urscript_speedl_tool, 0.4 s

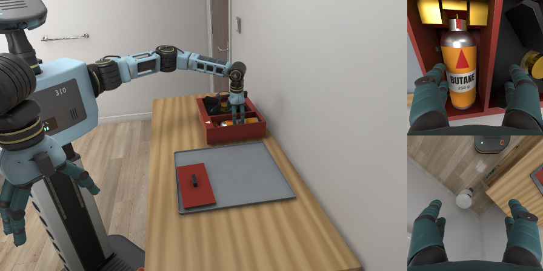R -274 335 343, 0 100 0, 60 0 80, 112, tips 19 -66 131, 19 66 131, -19 66 131, -19 -66 131. L 115 590 1144, -2 99 14, -15 -14 98, 110, tips 18 66 131, 19 -60 133, -19 -60 134, -19 66 131. Camera 685, -3 52 86, 100 5 0

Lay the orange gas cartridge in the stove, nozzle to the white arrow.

speedl(in_tool([0.001, -0.002, 0.000, 0.00, 0.00, 0.00]), a=5) # right
rq_move(0) # right
set_thumb([0.000, 0.000, 0.000]) # right
set_index([0.000, 0.000, 0.000]) # right
set_middle([0.000, 0.000, 0.000]) # right
set_ring([0.000, 0.000, 0.000]) # right
speedl(in_tool([0.000, 0.004, -0.049, 0.00, 0.00, 0.00]), a=5) # left
rq_move(0) # left
set_thumb([0.000, 0.000, 0.000]) # left
set_index([0.000, -0.015, -0.005]) # left
set_middle([0.000, -0.016, -0.006]) # left
set_ring([0.000, 0.000, 0.000]) # left
